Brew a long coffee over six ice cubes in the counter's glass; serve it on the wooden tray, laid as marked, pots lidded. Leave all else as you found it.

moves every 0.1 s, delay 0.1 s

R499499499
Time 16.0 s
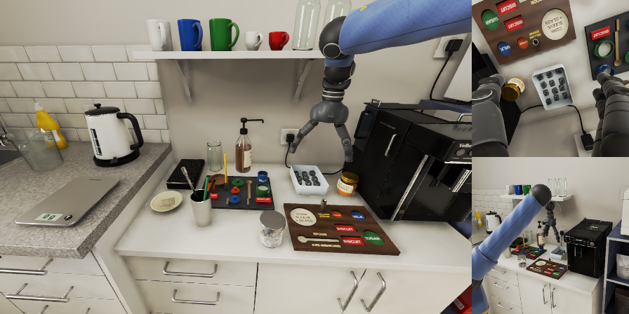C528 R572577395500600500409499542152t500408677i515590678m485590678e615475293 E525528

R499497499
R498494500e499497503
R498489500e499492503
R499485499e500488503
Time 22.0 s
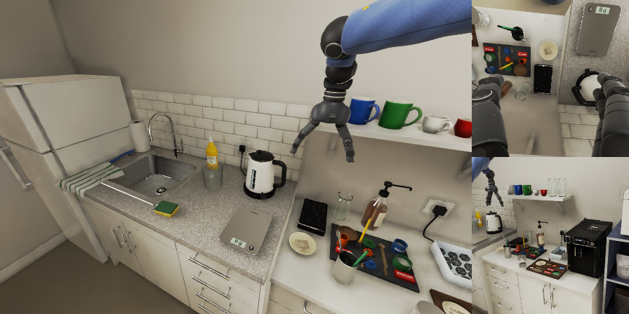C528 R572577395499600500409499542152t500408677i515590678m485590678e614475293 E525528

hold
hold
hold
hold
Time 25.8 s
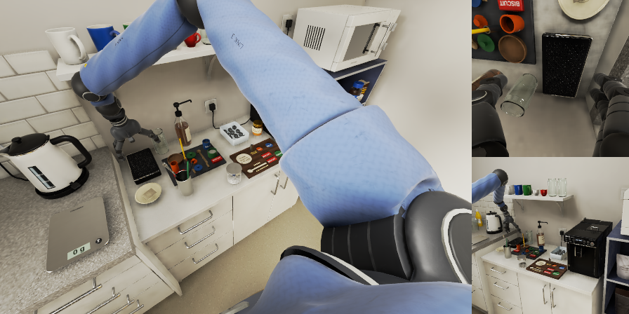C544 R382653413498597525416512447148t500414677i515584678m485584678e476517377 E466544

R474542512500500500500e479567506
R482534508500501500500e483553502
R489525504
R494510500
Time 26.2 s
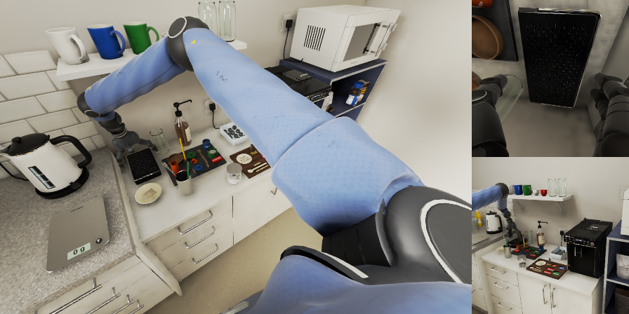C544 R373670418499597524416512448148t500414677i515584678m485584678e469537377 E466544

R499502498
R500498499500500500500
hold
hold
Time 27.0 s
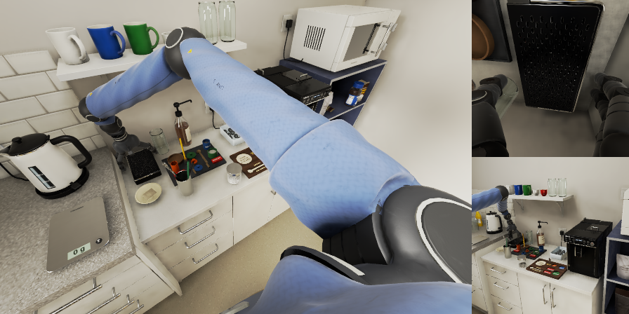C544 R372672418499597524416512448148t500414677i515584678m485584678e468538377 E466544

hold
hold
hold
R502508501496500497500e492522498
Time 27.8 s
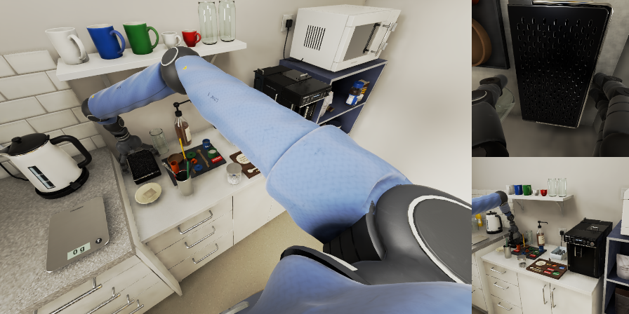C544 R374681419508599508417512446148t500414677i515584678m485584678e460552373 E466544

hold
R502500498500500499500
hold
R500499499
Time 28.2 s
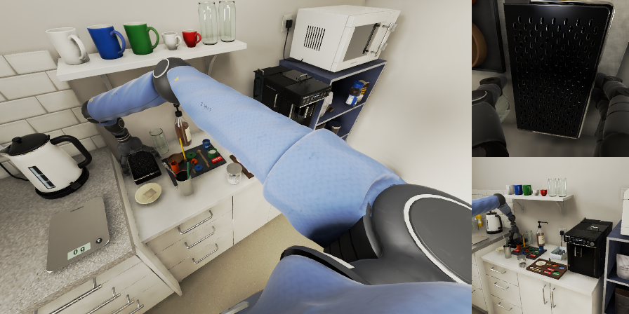C544 R374682419510599506417511445148t500414677i515585678m485585678e458554372 E466544

Rt500505500i500495500m500495500
Rt500513500i500487500m500487500
Rm500487501
Rt500508499i500487500m500487500
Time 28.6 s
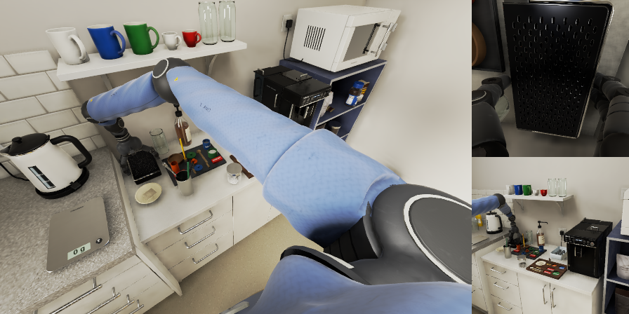C544 R373682419510599506417512445128t500424677i515575678m485575678e458554372 E466544

Rt500498501i500497501m500497501
Rt500508503i500490502m500490502
Rt500521504i500484503m500484503
Rt500525503i500481502m500482502
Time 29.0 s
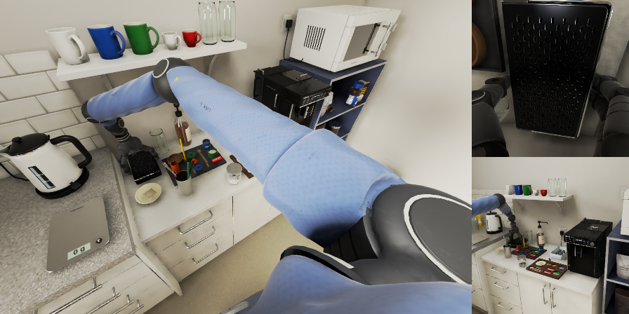C544 R373682419510599506417512445125t500424678i515572678m485572678e458554372 E466544

Rt500527502i500478501m500478501
Rt500527501i500477501
Rt500527501
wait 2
R501493498501496500500
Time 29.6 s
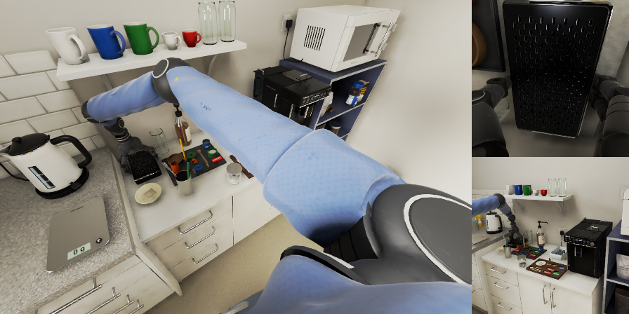C544 R373682419510599506417511445124t500425677i515571678m485572678e458554372 E466544

R501488498502491500500
R502486498502485500500
R503487497502480500500e509490506
R505486496502475501500e515490510
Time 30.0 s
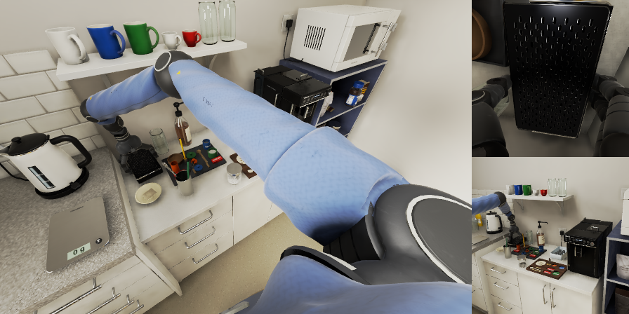C544 R374678419508599510428513432124t500425677i515571678m485571678e463548374 E466544

R506484495502472500500e518488511
R509479494502471500500e521488513
R512475492501470500500
R517468491501469499500
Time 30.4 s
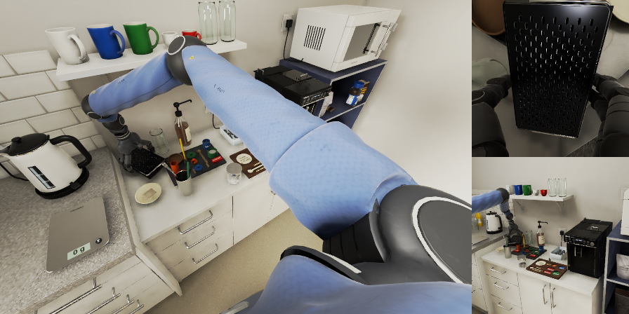C544 R377672417502599515462515409124t500425677i515571678m485571678e474539381 E466544

R523462489501470498500
R529455486500473499500
R535450485499476499500e542455508
R538449484498480498500e542458505
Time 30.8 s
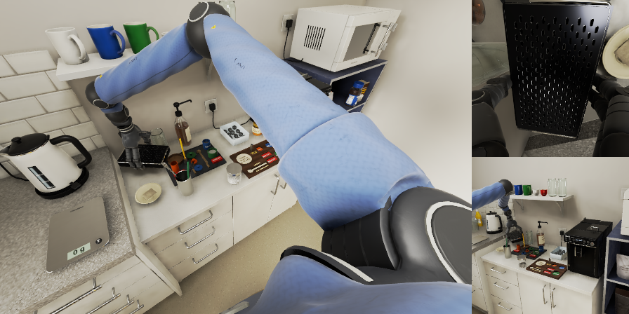C544 R388655412496598517505517402124t500425677i515571678m485571678e491519385 E466544

R540450484498484498500e543461503
R543452485498488498500e546464502
R545454486499490498500e547467500
R546457487499492499500e549471499
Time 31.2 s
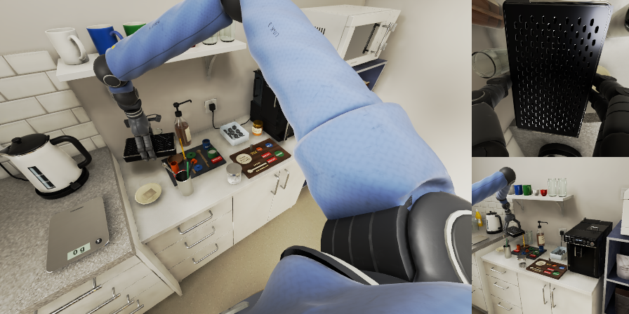C544 R406635406494599515529516406124t500425677i515571678m485571678e512502386 E466544

R548459487498493499500e551474498
R553463489498494498500e553478497
R556469491499495498500e556484497
R559476494499496499500e559490497
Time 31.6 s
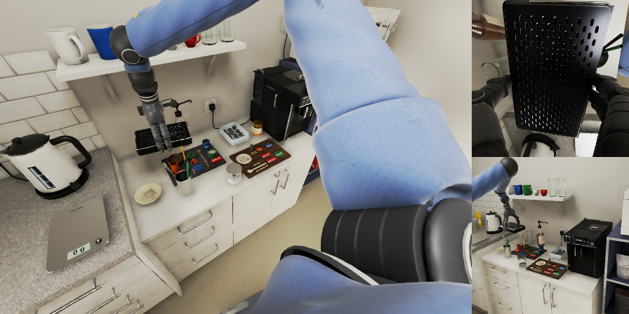C544 R427619401493599514540515410124t500425677i515571678m485571678e537491385 E466544

R560484497498497499500e561495497
R561495502498497499500e559505499
R562504505499498499500e558511499
R561512508499498499500e557517499
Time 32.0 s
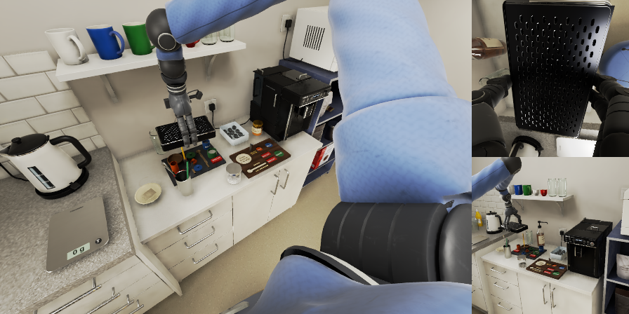C544 R453615401493599512546514412124t500425677i515571678m485571678e564491384 E466544

R560518510499498499500e555521498
R557522512500498499500e551525498
R555524514500499499500e549526497
R554527514500499499500e548527495
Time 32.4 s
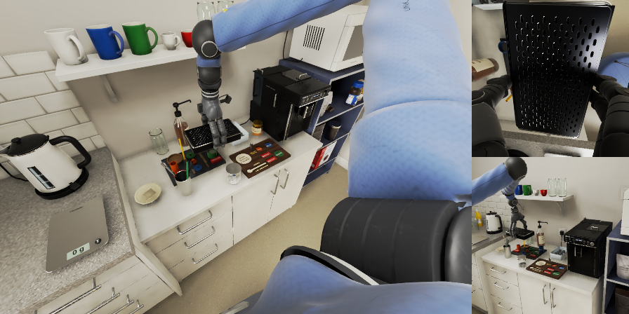C544 R478624407493599511549514414124t500425677i515571678m485571678e587501382 E466544

R554528515500499499500e546528493
R553528516500499499500e545531492
R553527516500499499500e542532491
R553528517500499499500e542533489
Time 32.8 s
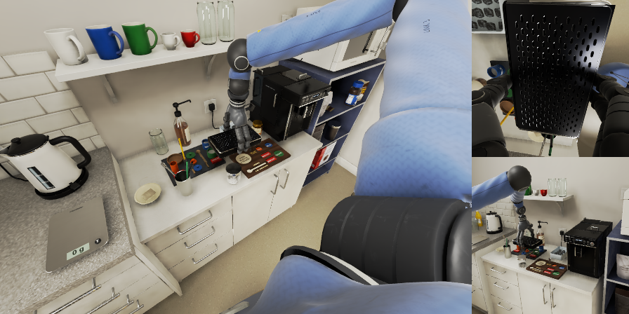C544 R502637414493599510551513415124t500425677i515571678m485571678e607514378 E466544

R552526517e541531486
R554525517e542532483
R553522517501499500500
R552520518e538538481
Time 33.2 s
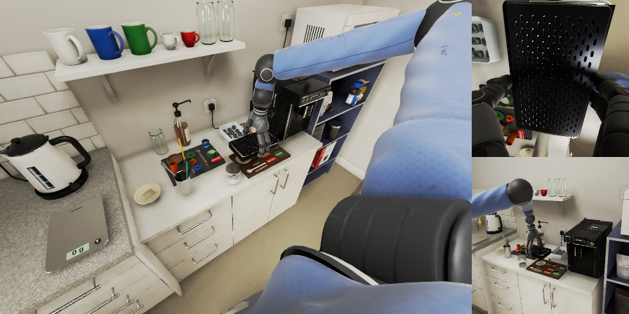C544 R525650422493599510552512415124t500425677i515571678m485571678e625528371 E466544

R553519517e539549479
R554517517501500499500e535548478
R558516518
R558512519501499499500
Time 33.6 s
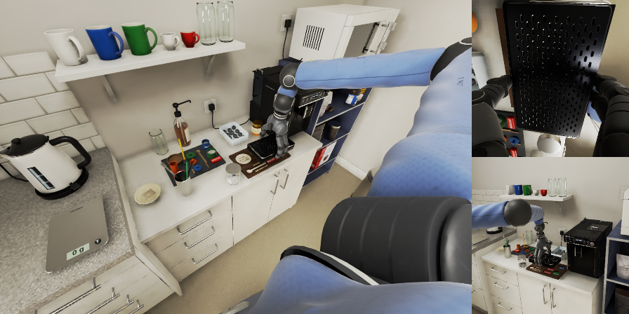C544 R549660431493599510553512416124t500425677i515571678m485571678e641547361 E466544

R557510519
R557510519
R558510520
R557508521
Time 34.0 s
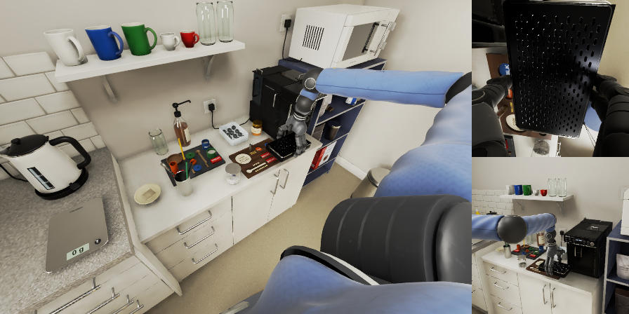C544 R574666440493599510554512417124t500425677i515571678m485571678e650557351 E466544

R556509522500500499500
R550509523
R543509524
R531510522
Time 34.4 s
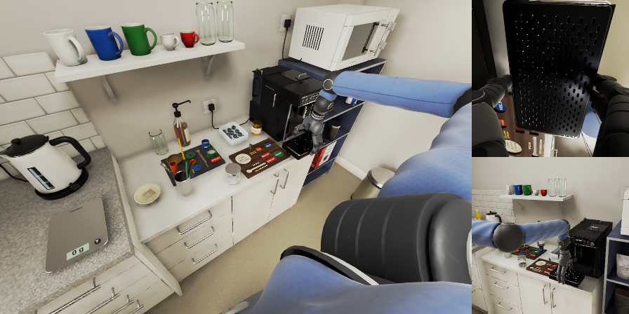C544 R598672450493599509554511417124t500425677i515571678m485571678e652559349 E466544

R519510520
R507510517
R498509513
R496505507
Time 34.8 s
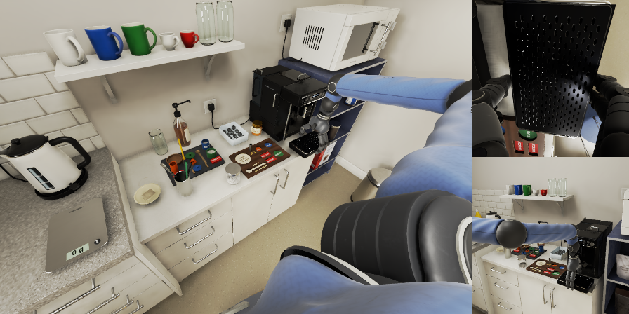C544 R605678458493599509554511417124t500425677i515571678m485571678e647556355 E466544

R497499502501499500500
hold
R499496498501500500500
hold
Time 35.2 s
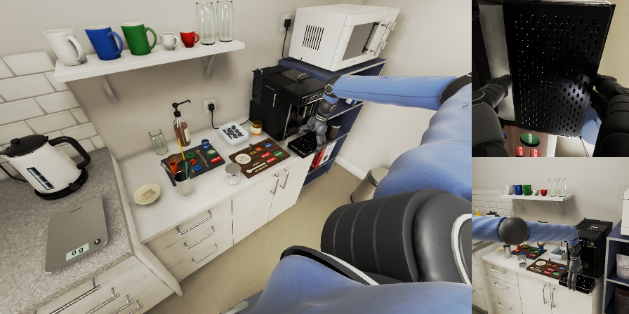C544 R604680460493599510555512417124t500425677i515571678m485571678e647556355 E466544

hold
R496498504
R492500510
R492503509
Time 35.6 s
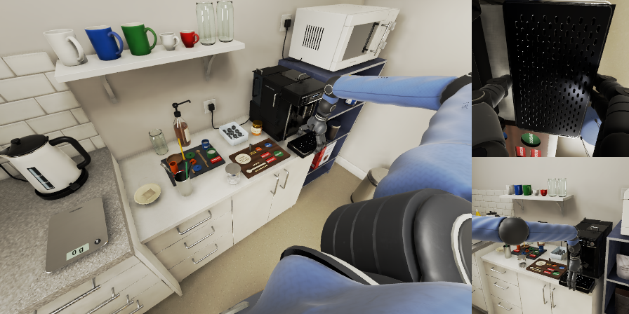C544 R603680461493599510555512417124t500425677i515571678m485571678e644555358 E466544

R495505504
R499503499
hold
hold
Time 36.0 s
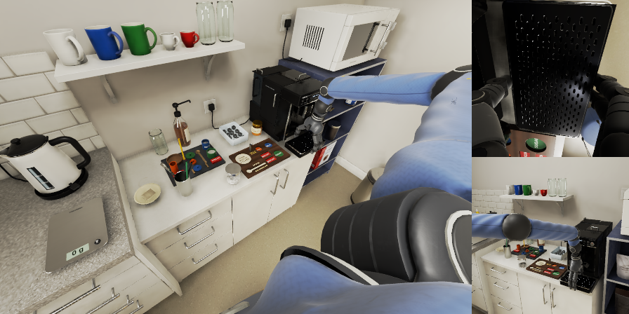C544 R602682464493599510555512417124t500425677i515571678m485571678e642554360 E466544

R500499499
R500500499t500521502i500482501m500483501
Rt500508501i500493501m500494501e497505504
Rt500499500i500501500m500501500
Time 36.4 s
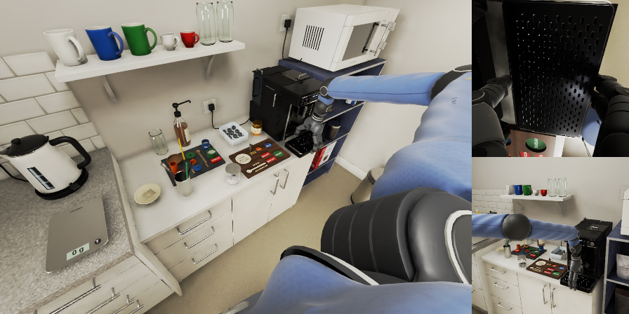C544 R602682464493599510555512417125t500424677i515572678m485572678e642555360 E466544

R500499498t500498500i500502500m500502500
Rt500498500i500503500m500503500
Rt500497500i500504500m500504500
hold
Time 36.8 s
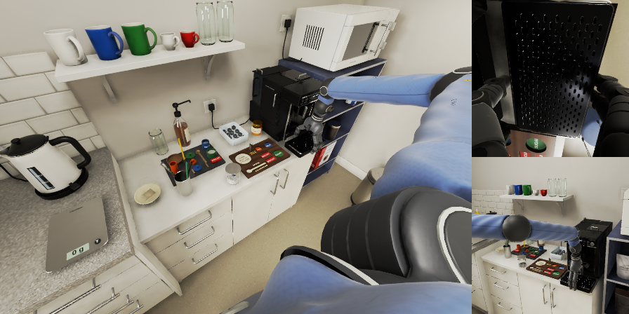C544 R602683464493599510555512417131t500421677i515574678m485574678e642555360 E466544

hold
Rt500501500m500502500
Ri500501500
hold
R500497498502500502500i500501500
R500494497505500504500
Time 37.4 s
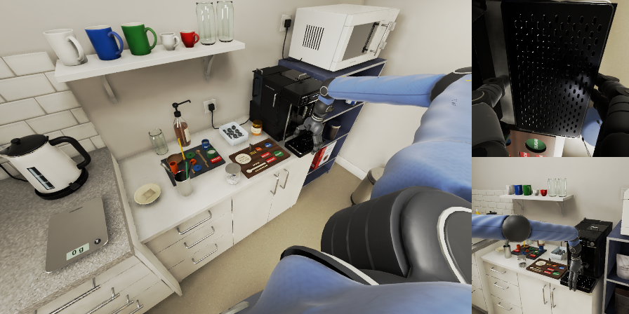C544 R602683464493599510555513417135t500420677i515577678m485578678e644556359 E466544

R502491495510500506500
R503489494514500509500
R504488493515500510500
R503487494516500511500e531518455
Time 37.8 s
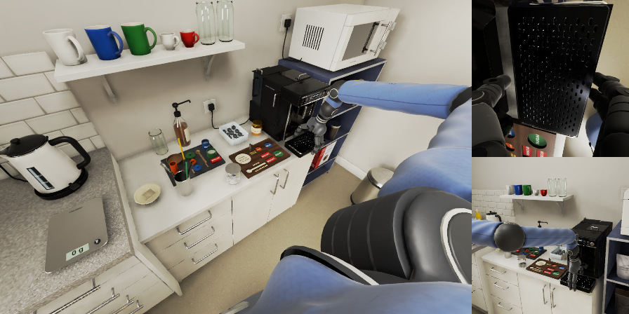C544 R603679463483595526552531421135t500420677i515578678m485578678e658564342 E466544

R500487496516500511500e527514455
R500489498516500511500
R497489502516499510500
R495489505515500510500
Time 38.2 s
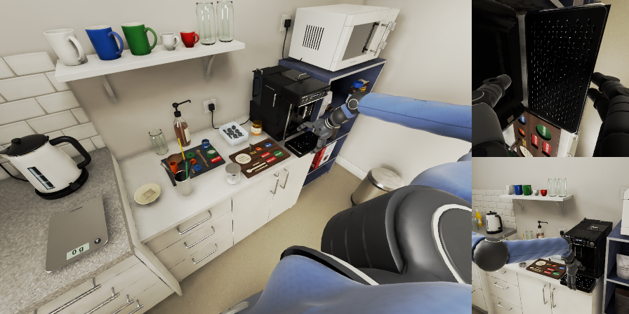C544 R602674463470583546546555430136t500420677i515579678m485579678e667570325 E466544

R494491507512500509500m500499500
R492492509509500507500
R491494511506500504500
R489496513i500493502m500493502e494491515
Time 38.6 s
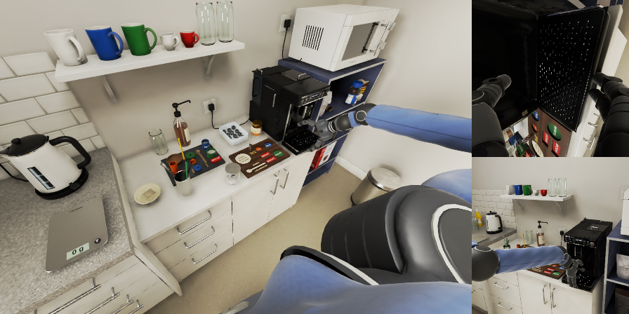C544 R600671467462573557540569439143t500420677i515586676m485586676e669571321 E466544

R490498514i500488504m500488504e493492516
R490499513i500482505m500482505e494497513
Ri500478506m500478506e496499508
Ri500473507m500473507
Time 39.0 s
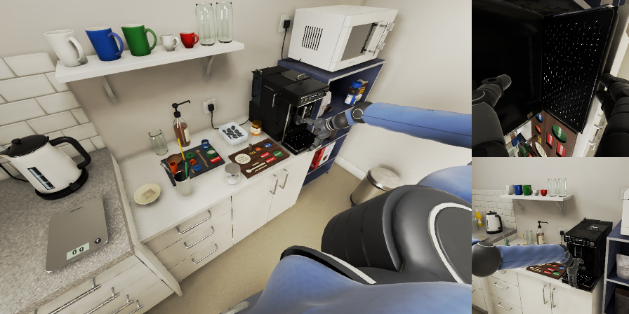C544 R598670469463574556540567437151t500420677i515594673m485594673e667569326 E466544

Ri500470508m500470508
Ri500467508m500467508
Ri500464508m500464508
Ri500462508m500462508
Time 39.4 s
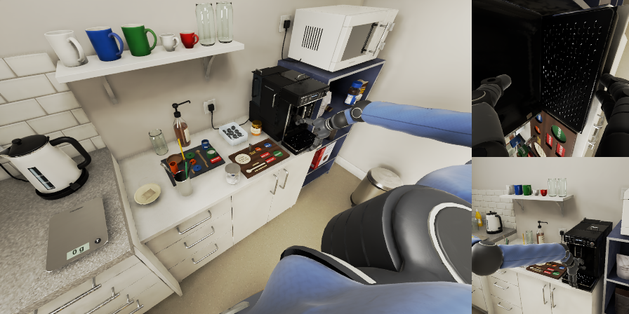C544 R598671469464575555541566437149t500420677i515592674m485592674e667569326 E466544

Ri500460507m500460507
Ri500458507m500458507
Ri500457506m500457507
Ri500455506m500455506
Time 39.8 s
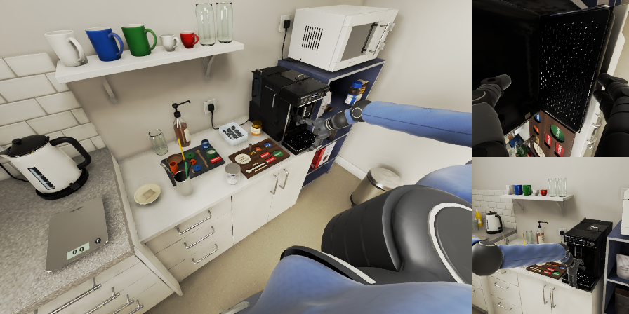C544 R599671468464576554541565436146t500420677i515589675m485589675e667569326 E466544

Ri500454506m500454506
R489495513i500453505m500453505
Ri500452505m500452505
Ri500451504m500451504
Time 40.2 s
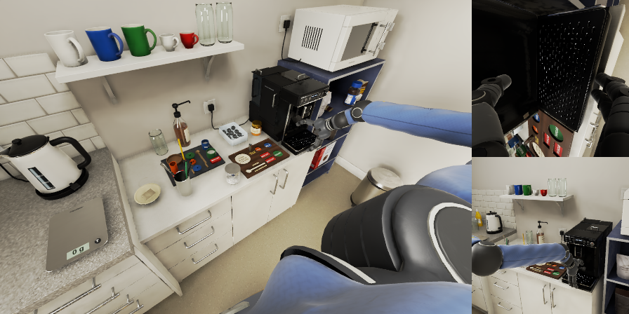C544 R599672468464576554541564436142t500420677i515585676m485585676e667569326 E466544

Ri500450504m500450504
R489493513i500449503m500449504
R493492507i500449503m500448503
R496490502i500449503m500448503
R497487501i500452502
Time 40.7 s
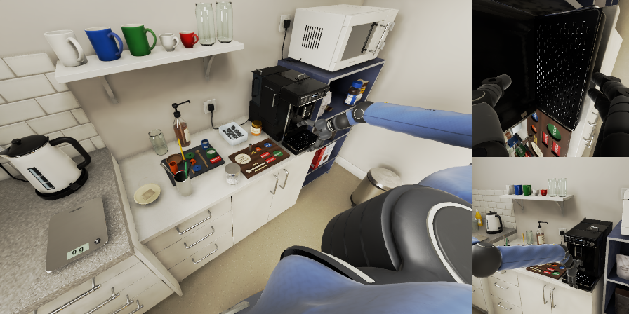C544 R600670466463575556540567437118t500421677i515561680m485561681e668570322 E466544

R498492497i500485501m500485501
Ri500498501m500498501
R495497503i500506501m500506501
Ri500509500m500508500
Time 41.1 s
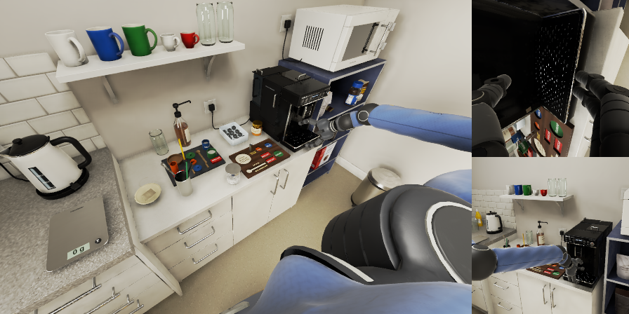C544 R601669465462572558540569440114t500420677i515557682m485556682e670570319 E466544

Rt500499500i500510499m500509499
Ri500511498m500510498
Ri500511498m500511498
Ri500511498m500512498
